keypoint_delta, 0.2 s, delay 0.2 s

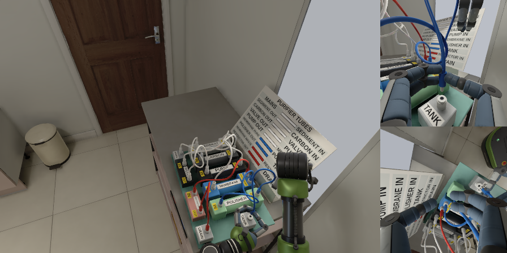R 342 697 428, 7 99 12, -63 14 -77, 22, tips 0 -20 130, 12 19 131, -12 19 130. L 246 788 365, 49 -12 87, 87 3 -49, 4, tips 0 10 125, 12 -11 130, -12 -13 131. Base. Camera 1757, 1 70 72, 100 -1 0

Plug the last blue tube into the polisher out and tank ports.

R499499500503500503497501496t500500500i500500500m500500500 L501506501497500503504500498t500482487i500519488m500519488 B500500500
